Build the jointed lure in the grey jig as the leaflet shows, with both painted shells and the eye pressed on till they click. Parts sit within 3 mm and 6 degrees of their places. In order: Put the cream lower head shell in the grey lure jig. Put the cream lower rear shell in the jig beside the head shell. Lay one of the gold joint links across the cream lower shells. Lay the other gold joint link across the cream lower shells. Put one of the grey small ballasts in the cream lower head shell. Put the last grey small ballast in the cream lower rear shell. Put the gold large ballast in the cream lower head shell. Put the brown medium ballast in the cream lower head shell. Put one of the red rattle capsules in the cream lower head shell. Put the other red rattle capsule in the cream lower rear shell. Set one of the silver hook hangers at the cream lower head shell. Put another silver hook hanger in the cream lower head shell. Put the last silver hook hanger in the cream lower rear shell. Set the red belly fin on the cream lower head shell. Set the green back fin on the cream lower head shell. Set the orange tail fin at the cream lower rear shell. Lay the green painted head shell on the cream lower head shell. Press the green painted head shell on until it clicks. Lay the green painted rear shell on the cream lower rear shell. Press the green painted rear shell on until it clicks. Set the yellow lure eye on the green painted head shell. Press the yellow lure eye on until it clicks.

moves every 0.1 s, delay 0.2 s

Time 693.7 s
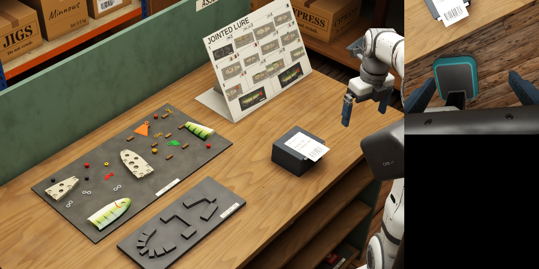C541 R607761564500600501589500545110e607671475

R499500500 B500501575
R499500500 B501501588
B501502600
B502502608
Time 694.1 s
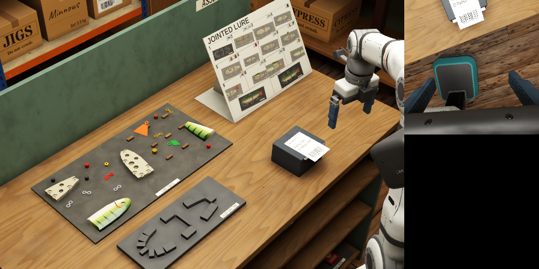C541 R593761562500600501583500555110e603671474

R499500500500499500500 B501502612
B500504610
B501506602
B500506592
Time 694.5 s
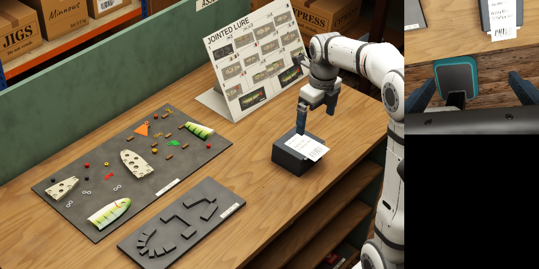C541 R568761556500600501569500572110e596671472

B500507581
B499509564
R500500500 B499510546
R502500501500501500500 B501510528
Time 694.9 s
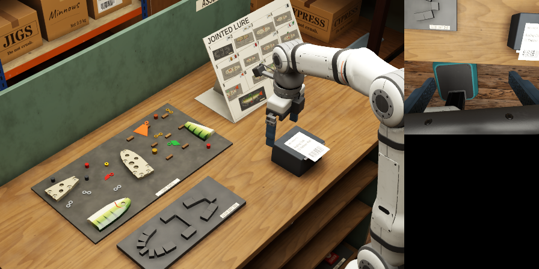C541 R547761546500600501554500584110e591671469

B509511510
R500501501 B520511492
R499501501 B529509472
B529508458
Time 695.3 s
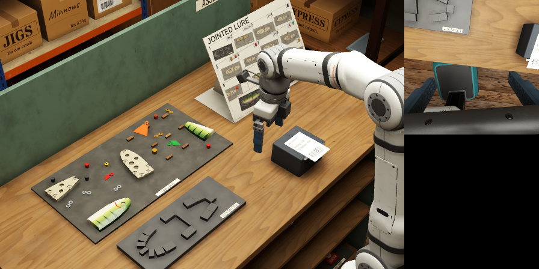C541 R540761543499600501550500587110e586671469

B522507454
R503498499
R502499500
B502504483
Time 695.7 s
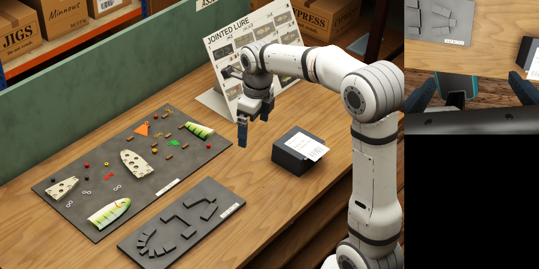C541 R535761550500600501553500585110e580671474

B504504488
R498501500 B505504489
B506504489
B506504488
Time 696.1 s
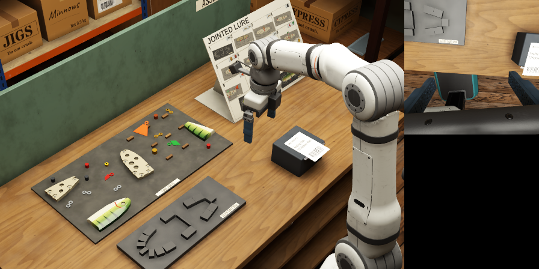C541 R537761553500600501556500583110e580671475

B507504486
B508503485
B509503484
B509503483
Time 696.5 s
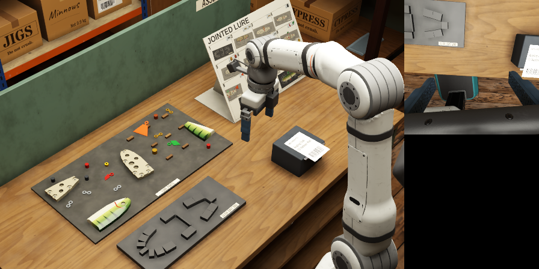C541 R536761554500600501557500582110e578671477

B509503482
B510502481
B511502480
R500500501 B511502479
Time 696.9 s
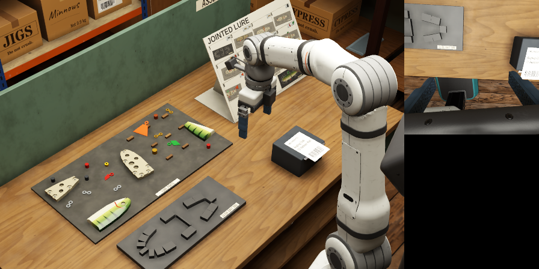C541 R535761557500600501558500581110e575671479

B511502478
B512501478
B512501477
B512501477
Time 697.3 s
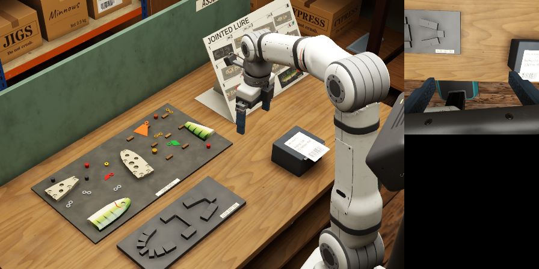C541 R534761561500600501560500580110e572671482

B512501477
B511500477
B511500477
B511500478
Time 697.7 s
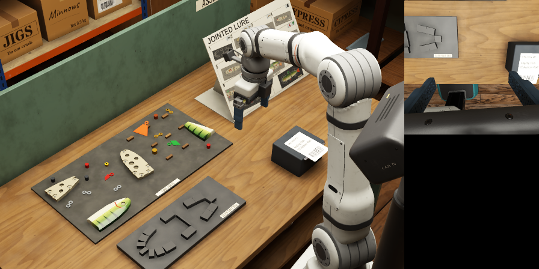C541 R533761566500600501562500578110e569671486

B511500480
B510500480
B510499481
B509499482
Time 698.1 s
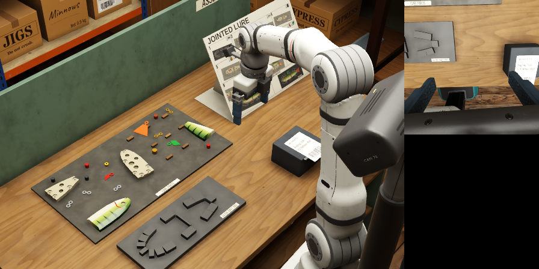C541 R533761570500600501564500577110e567671489

R499500500 B508499483
B508499484
B507498486
B506498488
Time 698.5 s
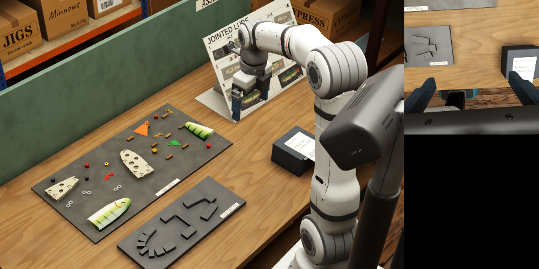C541 R533761574500600501566500575110e565671492

B505498489
B504498490
B503498492
hold
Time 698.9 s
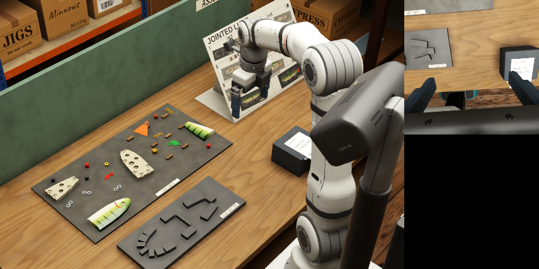C541 R533761576500600501568500573110e564671493

hold
hold
hold
B500500500
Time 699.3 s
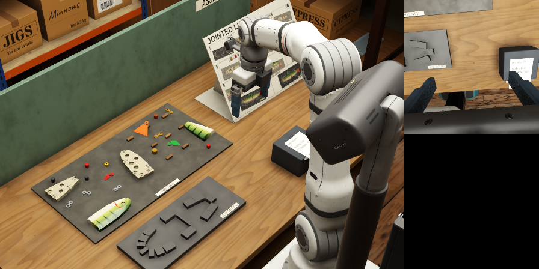C541 R533761577500600501568500573110e563671493

hold
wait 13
R499499500500500500464
R494497501
R485495501
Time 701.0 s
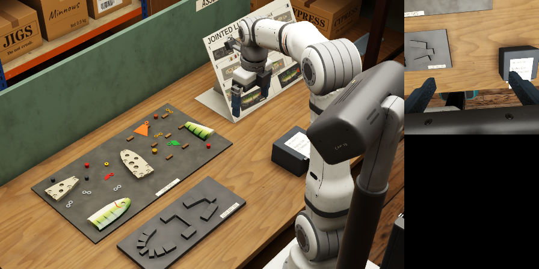C541 R533761577500600501568500573110e563671493

R469494503
R454494505500501500500
R440496506500502500500
R433498506500503500500
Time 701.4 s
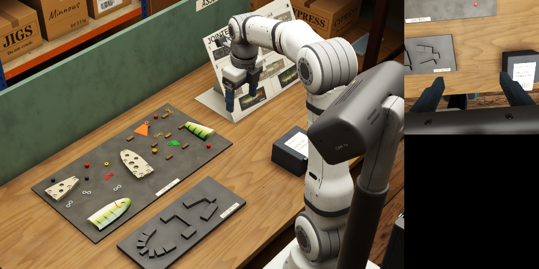C541 R521758578500600501569500573074e559672497

R430499506500503500500
R430500507500503500500
R430504507500504501500
R431509507500504501500
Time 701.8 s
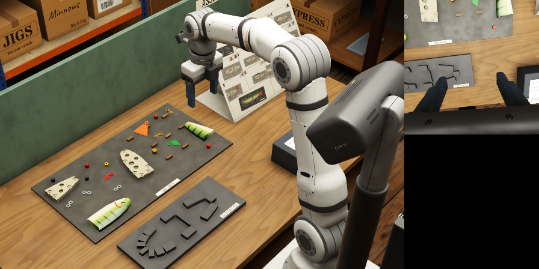C541 R493758580501600501572499570074e546677506

R436518507500503501500
R442527506500503500500
R451536505500503500500
R460544504500503501500
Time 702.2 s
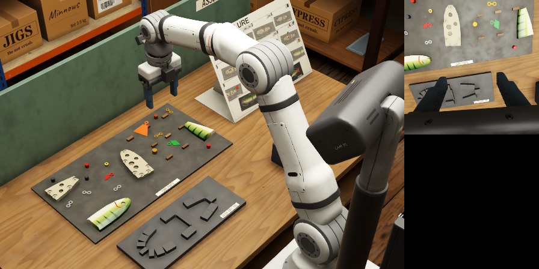C541 R467765582501600500575499566074e530688516

R470554504500503501500
R479562503500503501500
R488567502500503501500
R495567501
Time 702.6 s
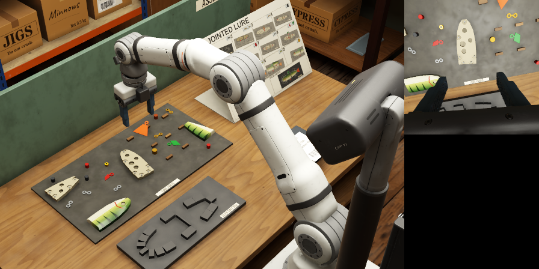C541 R452789584501600500578500562074e518699523

R499560500501502500500
R500550500
R500535500
R501521501500500501500
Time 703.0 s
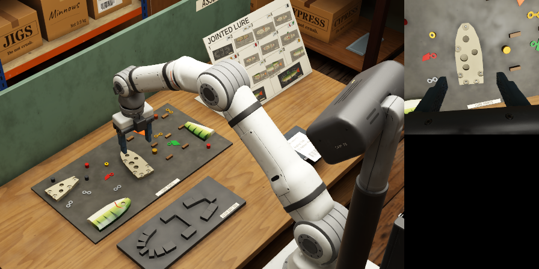C541 R451811583501600500579499561074e512708527

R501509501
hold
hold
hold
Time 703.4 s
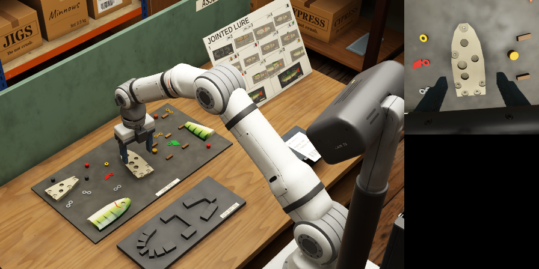C541 R452817584500600500580500561074e511711529

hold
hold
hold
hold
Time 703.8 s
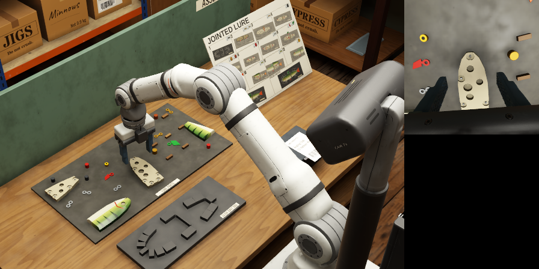C541 R452816584500600500579500561074e511710529

R503496495
R507493490
R514495481
R519502476
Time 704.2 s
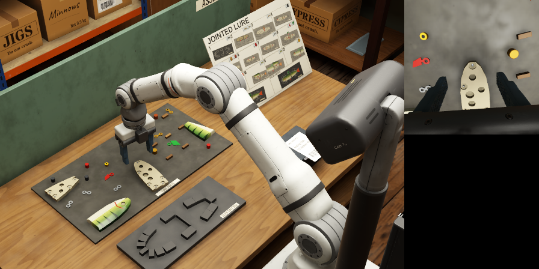C541 R453815582500600500579500561074e512708527

R516509480
R508511490
R502509497
hold
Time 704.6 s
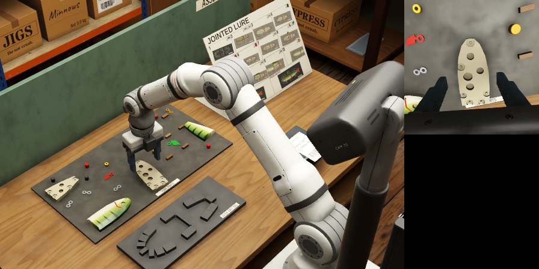C541 R459818575500600500579500561074e514703524

hold
hold
R505503496
R508507493
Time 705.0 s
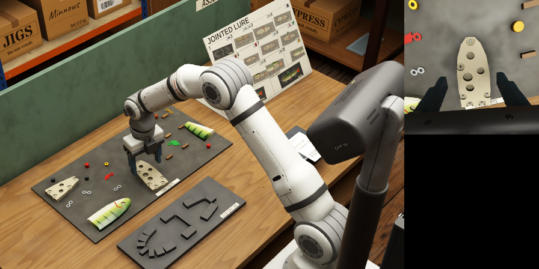C541 R459819574500600500579500561074e514703524

R508510493
R505512495
R503512497
R501511499
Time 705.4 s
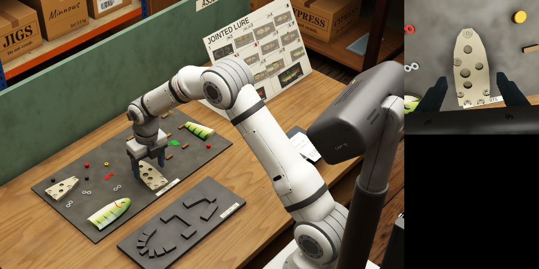C541 R462822572500600500579500561074e514703524

R500508500
R500505500
hold
hold
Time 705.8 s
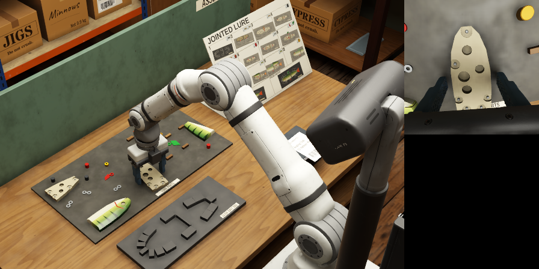C541 R462826572500600500579500561074e513705525

R500500500500501500474
hold
hold
R500500500
hold
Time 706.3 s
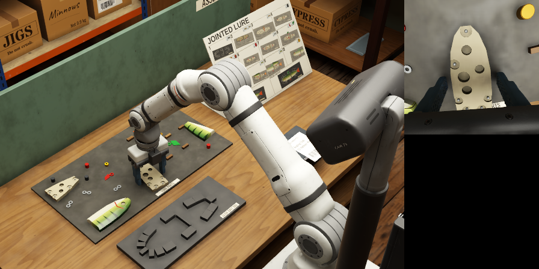C541 R462826572500600500580500560068e513705525

hold
hold
hold
R500492500
R501483498500498500500
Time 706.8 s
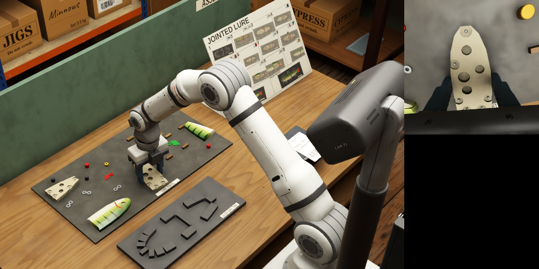C541 R462826572500600500580500560057e513705525

R503471490500490500500
R506467479500480500500
R509471467500468500500
R512481459499458500500
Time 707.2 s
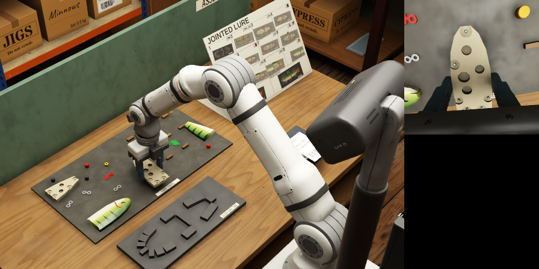C541 R463816568500600500571500571057e517698520

R513489455499453500500
R513494455499452500500
R513497454499452500500
R513499454499452500500
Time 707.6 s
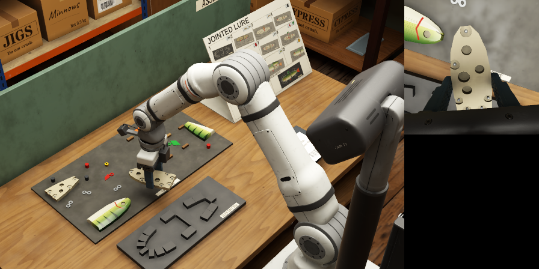C541 R468811550500600500515500599057e523688509

R514500453500452500500
R514502453500453500500
R513505454499461500500
R512508458499471500500
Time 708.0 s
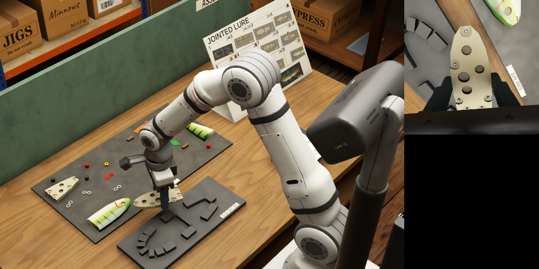C541 R474811531500600500449500586057e527682499

R509510470499484500500
R506510482500494500500
R502507493
hold
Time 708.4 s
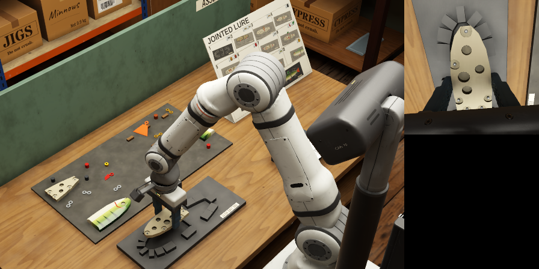C541 R478815518500600500428500569057e527680494

hold
hold
R500505500
R500510500
R500512500
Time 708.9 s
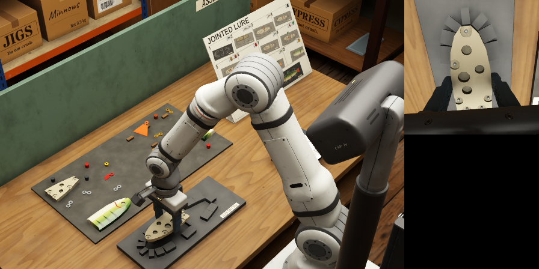C541 R478816517500600500428500569057e527681494

R500510500
R500507500
R500505500
R500506500
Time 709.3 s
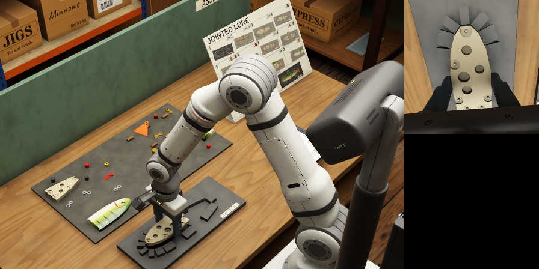C541 R478820517500600500428500569057e523683495

R500507500
R500507500
R500505500
R500503500
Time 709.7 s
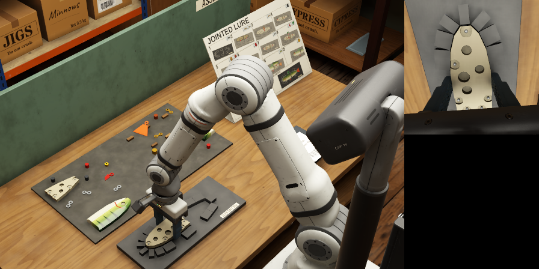C541 R478823517500600500428500569057e521684496

hold
hold
R500500500500500500510
R500500500500500500506
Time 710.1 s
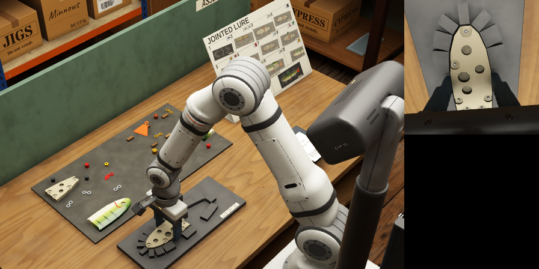C541 R478824517500600500428500569057e521685497

hold
hold
hold
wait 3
R500496500
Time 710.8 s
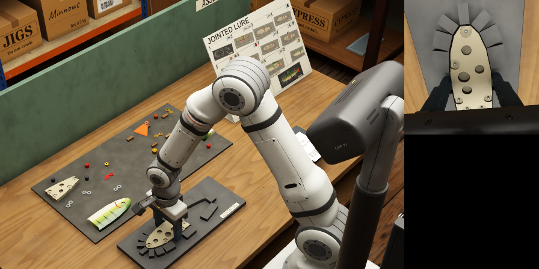C541 R478824517500600500428500569063e521685497

R500489500
R493481503499500500507
R482476508
R465477516499500501500
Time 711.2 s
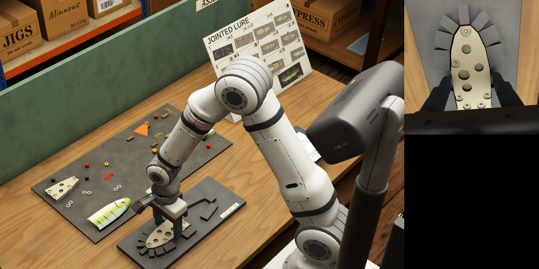C541 R477820518500600500428500569063e523683496

R450482523498499503500
R439489528496499504500
R436494530496499504500
R435497530496499504500
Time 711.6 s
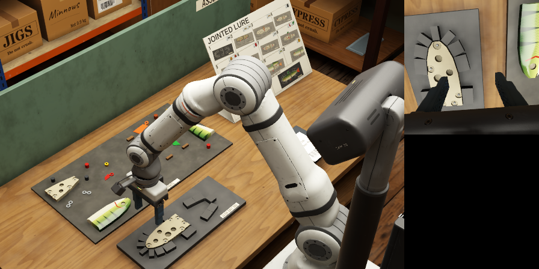C541 R458812526497600497427500568070e519687499

R435498529496499504500
R434499529496499504500
R434501530496500505500
R436502529496500505500
